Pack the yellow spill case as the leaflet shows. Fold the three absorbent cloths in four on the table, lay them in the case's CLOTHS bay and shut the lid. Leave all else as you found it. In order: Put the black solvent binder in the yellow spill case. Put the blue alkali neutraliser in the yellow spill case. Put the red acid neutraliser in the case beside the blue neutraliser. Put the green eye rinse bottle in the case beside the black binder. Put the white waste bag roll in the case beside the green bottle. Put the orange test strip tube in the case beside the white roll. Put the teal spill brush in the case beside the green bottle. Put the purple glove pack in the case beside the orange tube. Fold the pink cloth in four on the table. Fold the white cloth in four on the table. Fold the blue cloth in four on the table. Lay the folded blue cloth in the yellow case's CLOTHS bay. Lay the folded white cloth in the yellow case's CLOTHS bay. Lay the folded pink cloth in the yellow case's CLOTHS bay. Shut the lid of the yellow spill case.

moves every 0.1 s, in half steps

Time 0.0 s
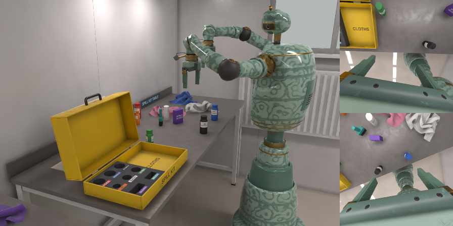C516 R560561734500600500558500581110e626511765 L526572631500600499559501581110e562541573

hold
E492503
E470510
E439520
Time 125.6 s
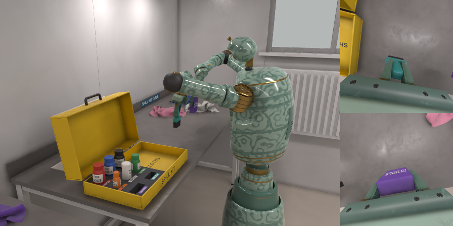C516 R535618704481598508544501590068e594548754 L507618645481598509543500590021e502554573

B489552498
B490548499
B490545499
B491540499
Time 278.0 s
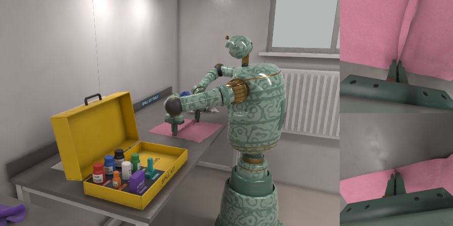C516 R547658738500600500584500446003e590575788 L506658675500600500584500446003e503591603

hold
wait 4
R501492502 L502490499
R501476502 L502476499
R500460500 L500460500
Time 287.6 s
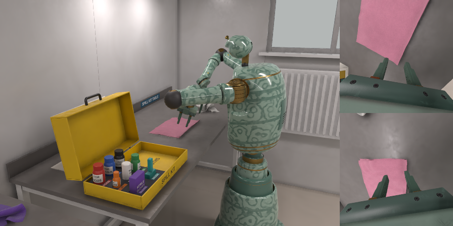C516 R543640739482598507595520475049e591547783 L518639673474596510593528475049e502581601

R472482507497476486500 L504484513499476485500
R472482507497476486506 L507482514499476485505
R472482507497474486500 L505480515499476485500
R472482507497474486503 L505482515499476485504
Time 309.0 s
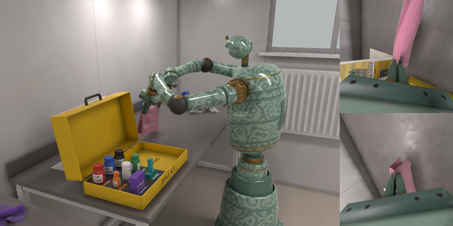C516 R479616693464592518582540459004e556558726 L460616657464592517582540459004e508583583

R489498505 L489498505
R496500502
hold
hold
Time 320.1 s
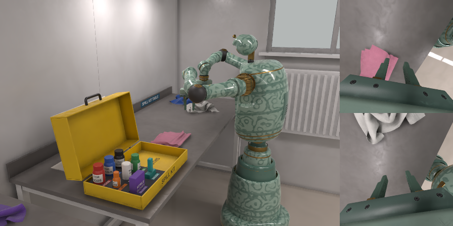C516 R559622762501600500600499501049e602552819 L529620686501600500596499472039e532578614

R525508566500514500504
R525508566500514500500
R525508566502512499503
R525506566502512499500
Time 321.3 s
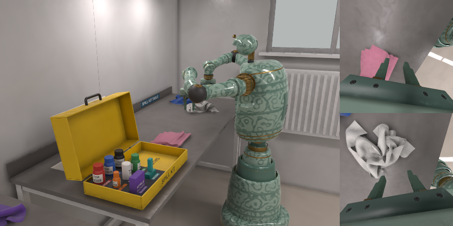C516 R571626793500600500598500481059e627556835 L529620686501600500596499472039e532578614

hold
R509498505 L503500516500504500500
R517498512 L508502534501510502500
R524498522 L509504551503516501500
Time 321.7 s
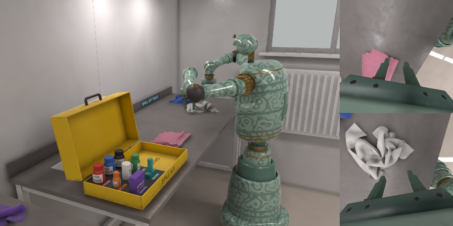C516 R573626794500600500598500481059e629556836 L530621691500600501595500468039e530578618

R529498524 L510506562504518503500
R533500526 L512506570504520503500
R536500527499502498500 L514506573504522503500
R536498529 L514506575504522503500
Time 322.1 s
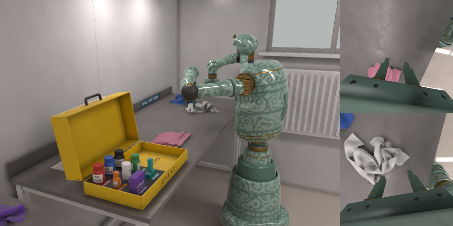C516 R580625800500600500598500480059e638558839 L532622706499600503588502453039e524580632

R536498527 L514506575504522503500
R536500527 L514506573504522503500
R534500528 L514508573505522502497e491522573
R534500528 L514508573505522502500e496524569
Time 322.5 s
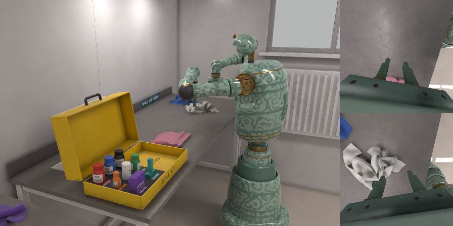C516 R587626806500600499598500480059e649560840 L535624722499600505579504439036e521582648

R534498528 L512506574504522503500e499520572
R532498524 L514508573504522503500
R530500521502500499503 L515512573504522505500
R526500516500502500500 L515516573504522505500
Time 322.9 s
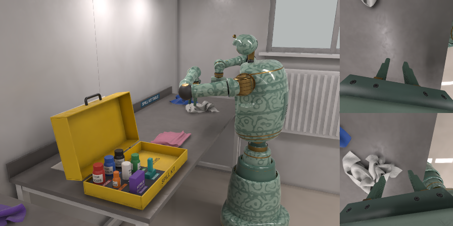C516 R594625811500600500598500480062e659563841 L538626739497600508568507427036e522586664

R524502513500504500500 L517518572504520503500
R520504513 L516520570504520503500
R518504509502504499500 L516522570504520505500e523536560
R517502507 L518524569504520505500
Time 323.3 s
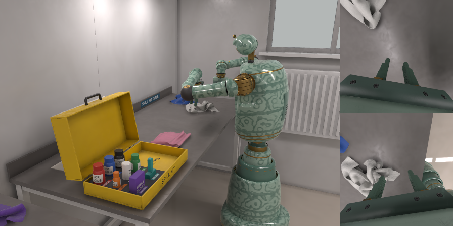C516 R598626814500600500597500477062e665566841 L542631754497599510556510418036e526592678

R517502507500504500500 L517524567504520505500
R517502507500504500500 L518524569504520505500
R517502507500504500503 L518522569504520505500
R517504507500504500500 L518522569504520505500
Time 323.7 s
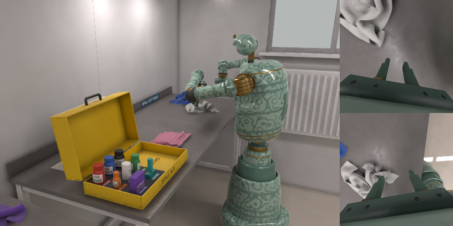C516 R602627816500600500597500474065e669569840 L546636769496599513542513410036e533597691

R517504507500504500500 L516524570506520504500
R517502507500504500500 L518524569506520504500
R515502508 L516526565504520505500
R512502505500502500500 L510532548504514503500
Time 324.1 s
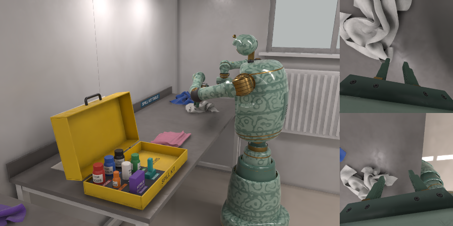C516 R605628817500600500596500472065e674572839 L550642784496599516528516405036e542601703

L502536528504506503500
R502498499 L499532512
L498526505
L499514503500500500500
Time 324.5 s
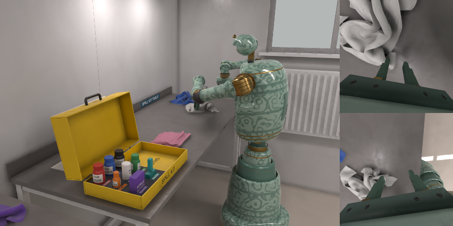C516 R605628817500600500596500472065e675572839 L549648787495598517527517405036e546604706

L500506500
hold
hold
hold
hold
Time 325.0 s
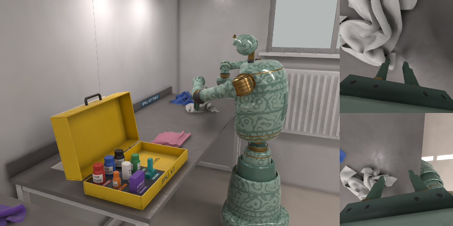C516 R605628818500600500596500472065e675572839 L549649787495599516527517405036e546604706

L500502500
L499508503
L498514505
L498516505
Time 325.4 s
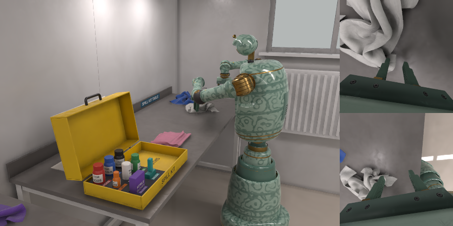C516 R605628818500600500596500472065e675572839 L549651787495599516527517405036e547605706

L499516507
L498518505
L500516504
L500514504
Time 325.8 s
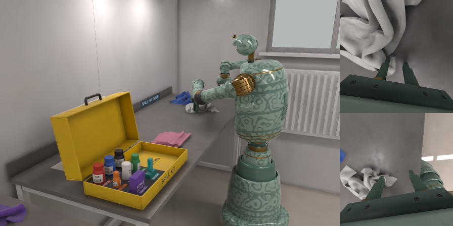C516 R605628818500600500596500472065e675572839 L549655789495599516527517405036e549606707

L500510504
L499506503
L500502500
hold
hold
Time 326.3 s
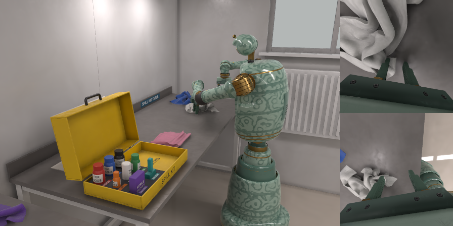C516 R605628818500600500596500472065e675572839 L549656789495599516527517405036e549607708

L500500500502500499496
L499500503502500499491
hold
L501498502500500500495
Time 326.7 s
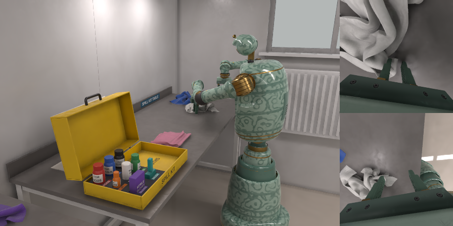C516 R605628818500600500596500472065e675572839 L548656790496598517527518405027e550607708

L501500502
L499500503500500500494
hold
L501500502501500502495
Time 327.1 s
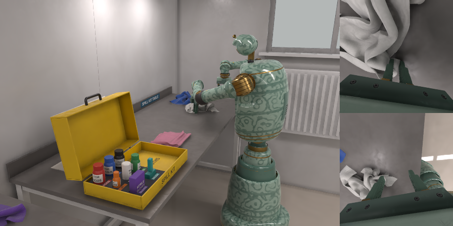C516 R605628818500600500596500472065e675572839 L548656790496598517527518405016e550607708

L501500502
L501500502500502500497
L499500503
L499502503500500500495
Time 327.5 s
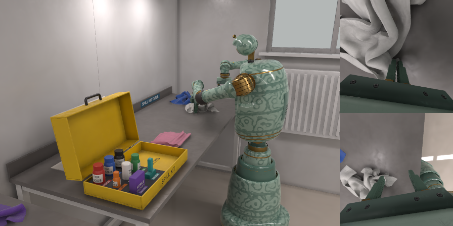C516 R605628817500600500596500472065e675572839 L548657791495598517526518405006e550606709

hold
L498502501
hold
hold
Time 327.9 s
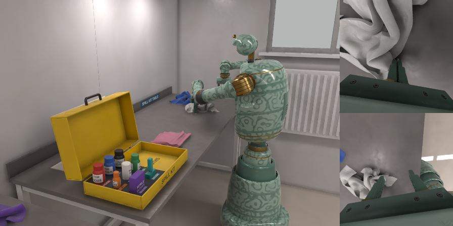C516 R605628817500600500596500472065e675572839 L548656791495598517526518405002e551606709

hold
L499490494497500499500
L500478487
L500464482496502500500
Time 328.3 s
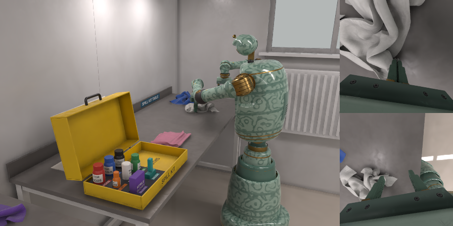C516 R605628818500600500596500472065e675572839 L548654790496599516526517405002e550605709

L500454478493502499500
L502446477492502497500
L503446474492502497500
L501446470493504499500
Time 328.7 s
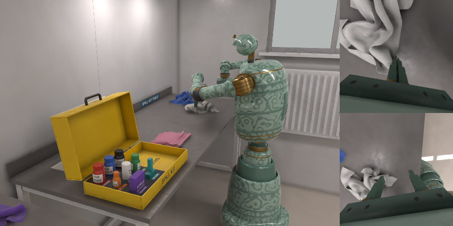C516 R605628818500600500596500472065e675572839 L548642784497599511525512404002e546601707

L500450469493504499500
L499454462492504497500
L500456458492506497500
L498460454493510499500
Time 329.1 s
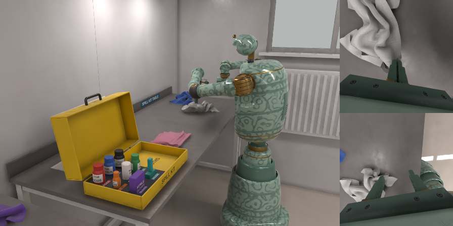C516 R605628818500600500596500472065e675572839 L548633776498600507521507402002e540595703

L496462451495510498500e473480471
L498464450495510498500
L497466448495510498500
L497468448493510499500
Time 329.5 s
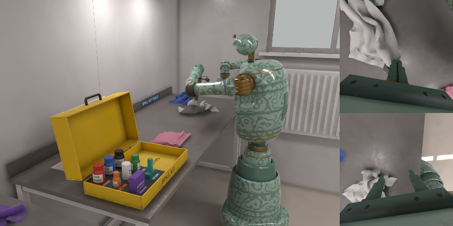C516 R605628818500600500596500472065e675572839 L547625766499600504514504401002e534590696

L497468448493510499500
L498472445495510498500
L498480445494510496500
L497488444495512498500
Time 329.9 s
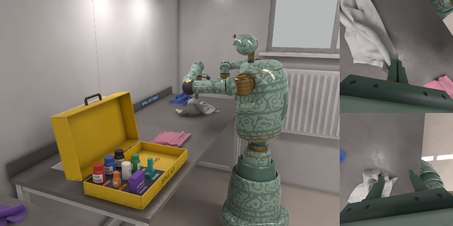C516 R605628817500600500596500472065e675572839 L546621754500600500506500400002e528585687

L497496444497514499500e482504453
L499504443499514498500
L499510443497514499500
L497512448498514501500
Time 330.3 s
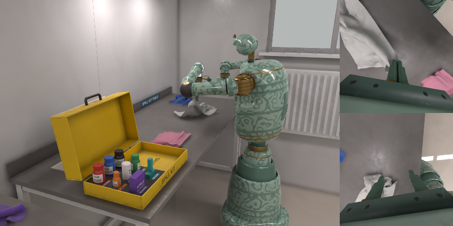C516 R605628817500600500596500472065e675572839 L546622742500600500495500400002e524586677

L499510456500512500500
L499508467500510500500
L499506476
L500502487497502499500
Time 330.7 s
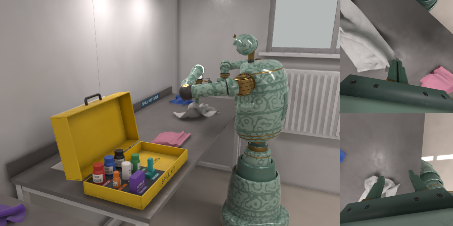C516 R605628817500600500596500472065e675572839 L545623736500600500490500401002e523588670

hold
hold
hold
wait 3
R496500491 L498494492500502500500
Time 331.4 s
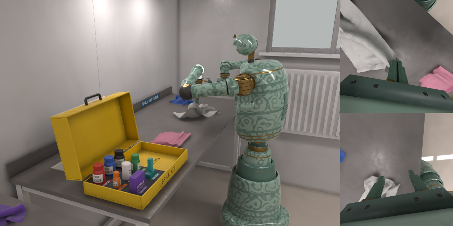C516 R605628817500600500596500472065e675572839 L545623735500600499490499401002e523588670

R490500480 L496490482500504500500
R484500468 L490484471502504499500
R479500461 L490480465502504499500e492478461
R477500458 L490478461500504500500
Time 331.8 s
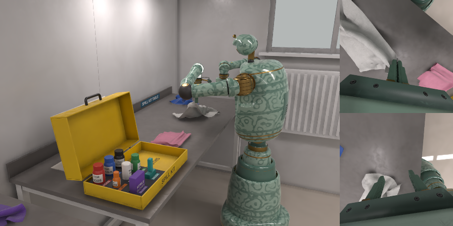C516 R602628812500600500596500472065e668568840 L544620730500600500487501401002e522585664

R477500458499500498500 L490480461500504500500
R476500456 L489484459500504500500
R474500457 L491488458500506500500
R476502456 L491494460
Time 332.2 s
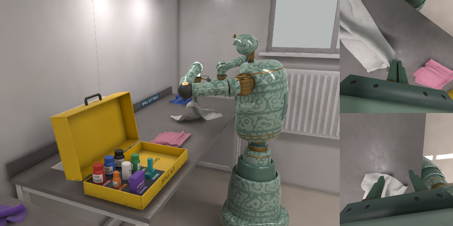C516 R597628803501600500596499472065e656564841 L541617721500600501483501401002e521582654

R476504456499500503503e447482497 L491500460
R477504458e448480494 L494506461498502501500
R476502456e443486492 L494508461
R476502456 L493508459500502500500
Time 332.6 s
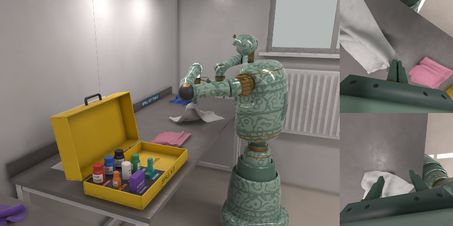C516 R591629793500600500596500472068e644560840 L540618713500600500482500402002e522583645

R477506458 L494510461499504498500
R480504463 L494510465
R482502469 L495506471
R488502475 L496504478
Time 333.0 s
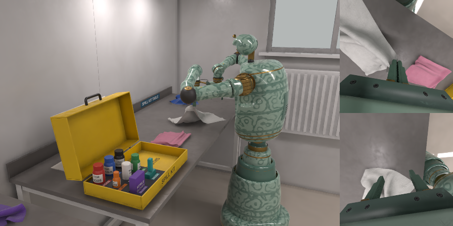C516 R587630785500600500596500472068e633559838 L538620705500600500481500402002e523585637

R491502482 L499504485
R496500491 L500502491500502500500
hold
R502500499
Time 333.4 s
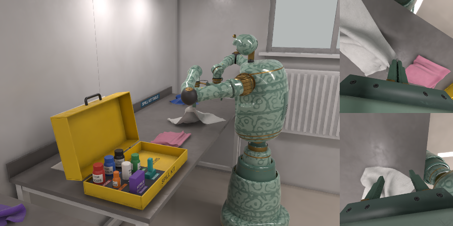C516 R585630783500600500596500472068e630559837 L538621703500600500480500402002e524586635

hold
hold
hold
R501502493500506500500 L500502500
R501508484500512500500 L502506499
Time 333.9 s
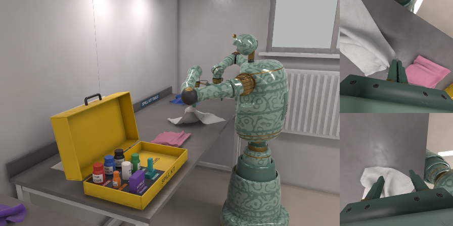C516 R585631782500600500595500469068e629559837 L538621703500600500480500402002e524586635

R504514476500518500500 L502512499501502502500
R505516469500524500500 L504516498
R504518467500526500500 L504516498500502500500
R503518465498528501500 L504516498
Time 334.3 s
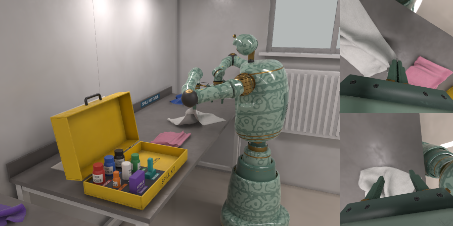C516 R586635775500600500588500452068e623561835 L538624703500600500478500402002e525589634

R504520462498530501500 L502516499500502500500e503522501
R504520462500530500500 L502516499500504500500
R505520464500528500500e463514484 L502518499
R505520464498528501500 L504518498
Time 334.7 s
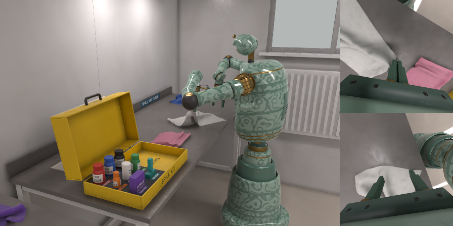C516 R587639767500600500575500434068e615565832 L538628703500600500477500403002e525593634

R504522462498528501500 L504518498499504503500
R504524462500528500500 L504522498
R505528464500528500500 L504526498500504500500
R507532463498528501500 L505528497
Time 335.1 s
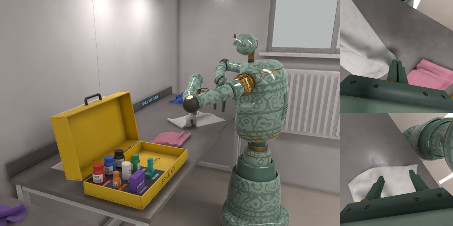C516 R588645759500600500560500420068e607571827 L539634703500600500474500403002e527597634

R506534466498528501500 L505526497500504500500
R505536469500526500500 L505524497500504500500
R504536480500516500500 L504518498
R502534490 L502512499
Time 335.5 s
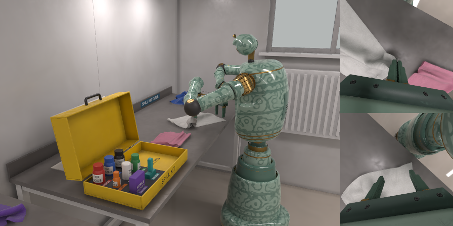C516 R588653754501600500546500411068e601579823 L540638702500600500472500404002e528601633

R501528497 L500506500
R500520500 L502504499
R500510500 L502502499
hold
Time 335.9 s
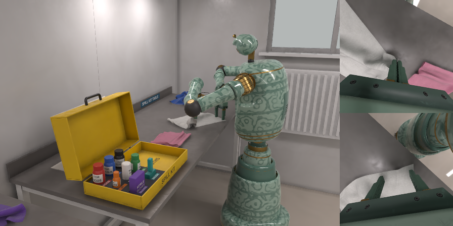C516 R588657754500600500547500412068e601582822 L540639702500600500473500404002e529602633

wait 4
R502502499
R502504499
R500504500
R500504500
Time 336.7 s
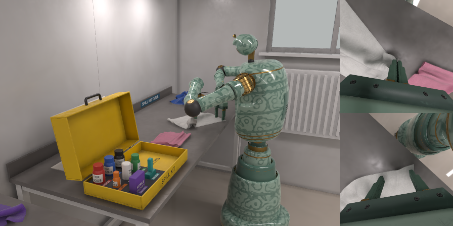C516 R588658754500600500547500412068e601583822 L540639702500600500473500404002e529602633

R503504501
R503504501
hold
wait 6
R501504502500500500497
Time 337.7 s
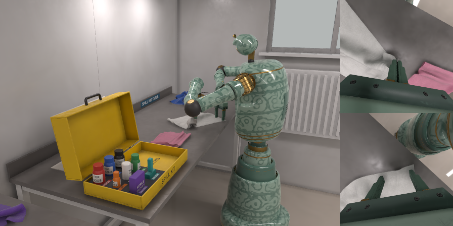C516 R588658754500600500547500412067e601583822 L540639702500600500473500404002e529602633

R501504502500500500493
R499504503
R499504503499500498495
R499504503
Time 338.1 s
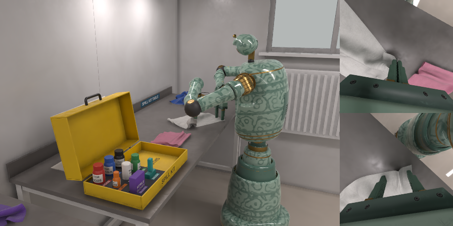C516 R588658754501600499547499412056e601583823 L540639702500600500473500404002e529602633

R500504504500500500496
hold
R499504503500500500495
R499504503
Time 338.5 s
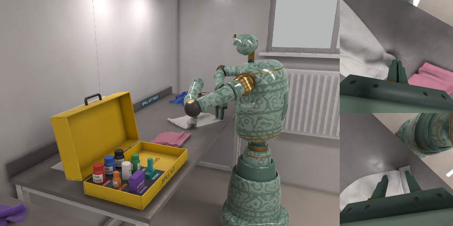C516 R588658755500600500547500412047e601583823 L540639702500600500473500404002e529602633

R499504503500500500495
R500504504
R500504504500500500496
hold
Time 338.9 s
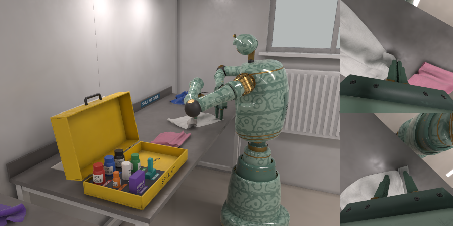C516 R588658755500600500547500412038e602583823 L540639702500600500473500404002e529602633

R499504503500500500495
hold
R500504504500500500495
R500504504
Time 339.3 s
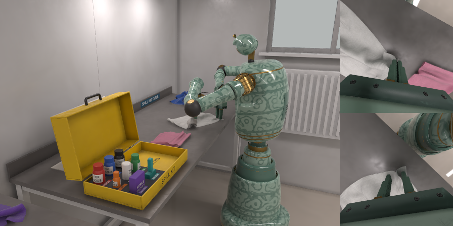C516 R587658756500600500547499412028e602583824 L540639702500600500473500404002e529602633

R499504503500500500496
R499504503
R500504504500502500495
R500504504
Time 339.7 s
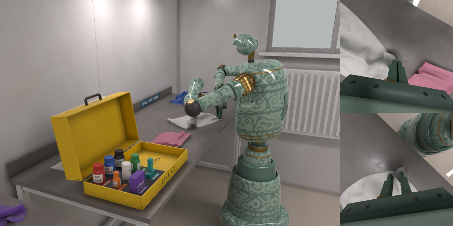C516 R587658756500600499547499411019e603582824 L540639702500600500473500404002e529602633

R500504504500500500495
hold
R499504503500500500496
R499504503
